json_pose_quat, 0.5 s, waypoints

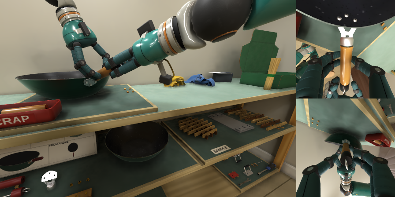R 435 264 930, 16 93 -33, -96 6 -28, 37, tips 0 -27 145, 12 26 146, -12 27 147. L 447 356 907, 20 -36 -91, 97 -9 24, 21, tips 0 20 145, 12 -18 146, -12 -18 146. Base. Camera 177 43 941, 85 44 -30, 46 -89 0
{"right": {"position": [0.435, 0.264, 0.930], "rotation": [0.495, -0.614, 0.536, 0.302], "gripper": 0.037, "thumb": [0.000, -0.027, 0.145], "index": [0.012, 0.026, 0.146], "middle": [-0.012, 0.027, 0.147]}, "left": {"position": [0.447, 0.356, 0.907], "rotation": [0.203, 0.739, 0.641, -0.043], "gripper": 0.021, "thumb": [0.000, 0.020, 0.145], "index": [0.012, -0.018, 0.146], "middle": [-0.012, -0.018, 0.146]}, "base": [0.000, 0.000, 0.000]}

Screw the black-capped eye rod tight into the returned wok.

{"right": {"position": [0.433, 0.263, 0.932], "rotation": [0.580, -0.803, 0.138, -0.006], "gripper": 0.021, "thumb": [0.000, -0.019, 0.145], "index": [0.012, 0.019, 0.146], "middle": [-0.012, 0.017, 0.147]}, "left": {"position": [0.448, 0.355, 0.907], "gripper": 0.006, "thumb": [0.000, -0.015, 0.126], "index": [0.012, 0.012, 0.131], "middle": [-0.012, 0.015, 0.129]}, "base": [0.001, 0.000, 0.000]}
